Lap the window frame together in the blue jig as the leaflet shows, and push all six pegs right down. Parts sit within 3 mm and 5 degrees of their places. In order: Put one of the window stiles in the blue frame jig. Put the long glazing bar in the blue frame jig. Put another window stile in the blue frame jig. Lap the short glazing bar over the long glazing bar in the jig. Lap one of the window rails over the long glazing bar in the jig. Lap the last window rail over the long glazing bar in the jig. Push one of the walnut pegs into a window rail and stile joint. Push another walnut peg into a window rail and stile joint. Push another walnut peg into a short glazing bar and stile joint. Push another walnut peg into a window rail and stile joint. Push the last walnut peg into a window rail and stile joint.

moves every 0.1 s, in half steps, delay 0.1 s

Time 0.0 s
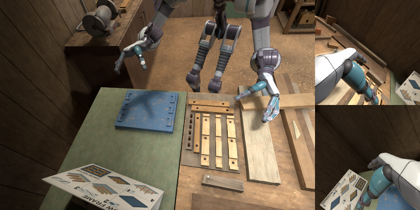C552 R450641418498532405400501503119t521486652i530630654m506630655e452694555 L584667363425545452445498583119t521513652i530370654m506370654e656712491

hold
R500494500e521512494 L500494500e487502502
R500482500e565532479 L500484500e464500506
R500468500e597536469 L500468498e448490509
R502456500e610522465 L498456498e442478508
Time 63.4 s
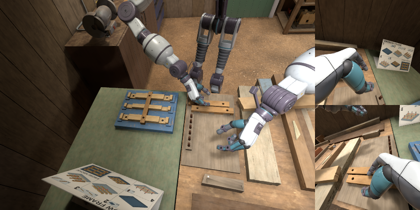C552 R551710415576565503483523404028t521524653i522592654m509554593e444620514 L546671330427567515518497598029t522476653i522408655m509445593e680603411

hold
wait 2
R500502500
R500506500
R500508500
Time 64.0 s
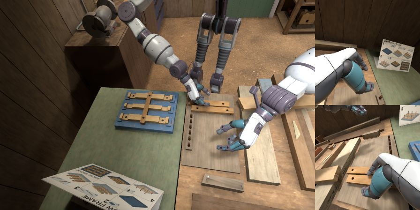C552 R551710415576565503483523404028t521524653i522592654m509554593e444620514 L546671330427567515518497598029t522476653i522408655m509445593e680603411

R500506500
R500506502
R500506502
R500506500
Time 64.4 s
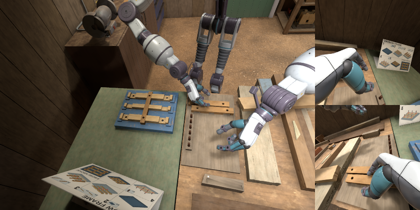C552 R551711415576565503483523404028t521524653i522592655m509554593e444620514 L546671330427567515518497598029t522476653i522408655m509445593e680603411

R500506500
R500500500
hold
Ri499500500
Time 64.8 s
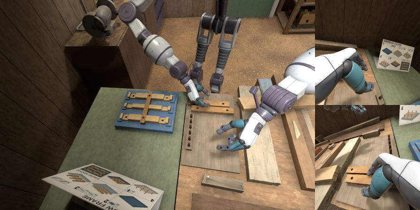C552 R551712415576565502483523404028t521524653i522592654m509554593e444621514 L546671330427567515518497598029t522476653i522408655m509445593e680603411

hold
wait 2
R502500513i499500501
R504500523
R504502531
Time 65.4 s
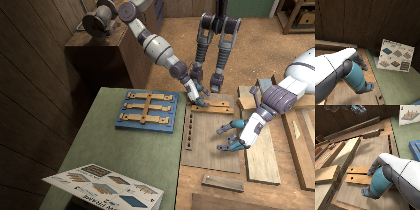C552 R551711415576565502483523404028t521524653i522592655m509554593e444621515 L546671330427567515518497598029t522476653i522408655m509445593e680603411

R505502529
R505504527i499499499
R506502523
R504496513
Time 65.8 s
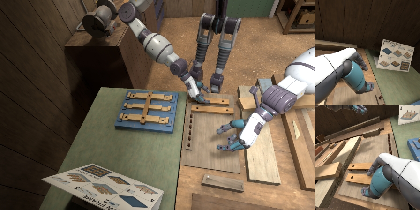C552 R552711421576565502483523404028t521524653i522592655m509554593e443624521 L546671330427567515518497598029t522476653i522408655m509445593e680603411

R500490500
R495484481495500503500i499499500
R490482466491500506500i500499500
R486490453486500508500i500501500
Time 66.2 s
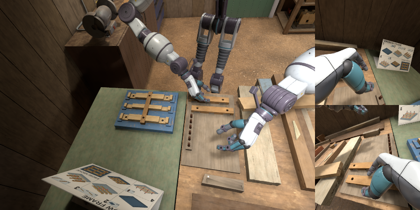C552 R552710421575566501483522404028t521524653i522592655m509554593e442624522 L546671330427567515518497598029t522476653i522408655m509445593e680603411

R482498444484498509500i500501500
R480506441484498511500e516508481
R480504441484500511500e517512485
R483504450484500509500e518516491
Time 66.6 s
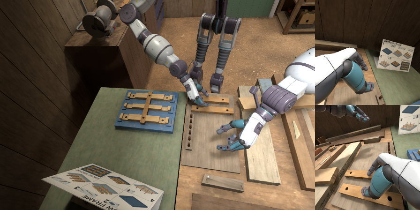C552 R548709410571570495483511402028t521524653i522592655m509554593e445625519 L546671330427567515518497598029t522476653i522408655m509445593e680603411

R485504461486500508500e515518497
R492504476e512514500
Re508512503
R498502498
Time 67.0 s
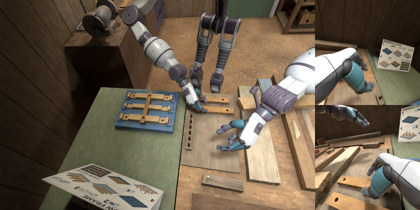C552 R545710402567573490484501401028t521524653i522592655m509554593e448627517 L546672330427567515518497598029t522476653i522408655m509445593e680603411

hold
R500502500
hold
R502502500e500502500
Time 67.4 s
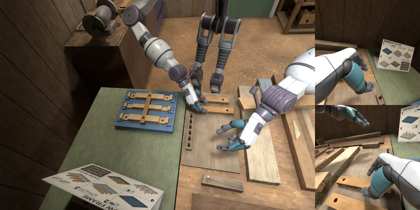C552 R545710401567573489483501401028t521524653i522592655m509554593e448628517 L546671330427567515518497598029t522476653i522408655m509445593e680603411

R500514502498502500500e505512505
R500526502e513520508
R500532500e515522507
R502526498498500500500t500501500i500498500e513518504
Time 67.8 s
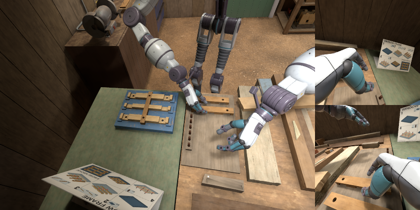C552 R545713402567573488482500402028t521524653i522592655m509554593e449630518 L546671330427567515518497598029t522476653i522408655m509445593e680603411

R500520500t500505500i500494500
R500510500t500508500i501491500
Rt500510500i501490500
Rt500510500i501495500
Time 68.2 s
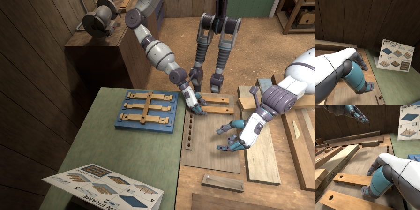C552 R545717401567573488482500402021t521529653i522587655m509554593e451632518 L546671330427567515518497598029t522476653i522408655m509445593e680603411

Rt500501500m500500499
Rt501506498i502490497m500500497
Rt501512496i502483495m500499496
Rt501514496m500499496
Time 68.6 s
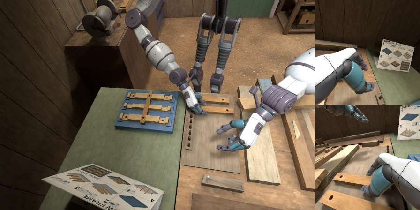C552 R545717401567573488482500402018t521530653i523584655m509554591e451633518 L546671330427567515518497598029t522476653i522408655m509445593e680603411

R500498500t501517496i502484496m500500496
R498482500498500491500m500500496
R496462499497500483500m500500496
R494430501497502485500m500500496
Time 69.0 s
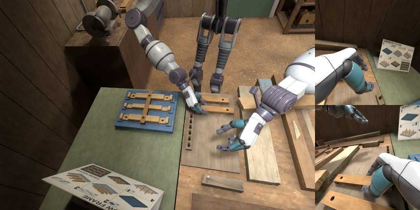C552 R546715401570570487482499402017t521530653i523583654m509554586e451632519 L546671330427567515518497598029t522476653i522408655m509445593e680603411

R487410504499504492500
R459422513499516496500m500500496
R427452521500528498500e482530598
R405486529500536498500e496552619
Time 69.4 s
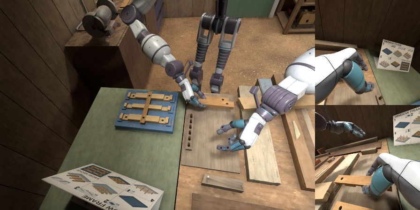C552 R540699402572567481475500403017t520530653i523583654m509554582e445629525 L546671330427567515518497598029t522476653i522408655m509445593e680603411

R398492526498540498500t503516496m500501498e509554616
R397502528500542500500e520554613
R402504527500542500500e526550602
R402502525498540500500e528544593
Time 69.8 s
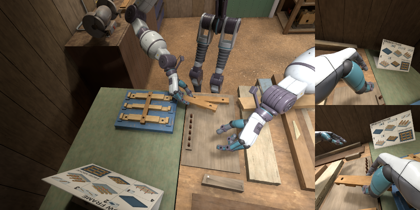C552 R519697407565566462450500414018t521531653i523583655m509555579e445639548 L546671330427567515518497598029t522476653i522408655m509445593e680603411

R402502527498542500500e530540583
R402502527500542500500e531536575
R402500525500542500500e533532565
R402502523500542500500e533528555
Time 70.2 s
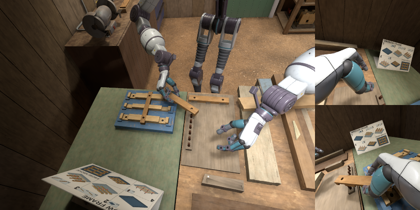C552 R499697411552566446428500431018t521531653i523583655m509555579e450646565 L546671330427567515518497598029t522476653i522408655m509445593e680603411

R404504525500542500500e532526549
R404502523500542500500e531524540
R404502523498542500500e529522532
R405500521498542502500
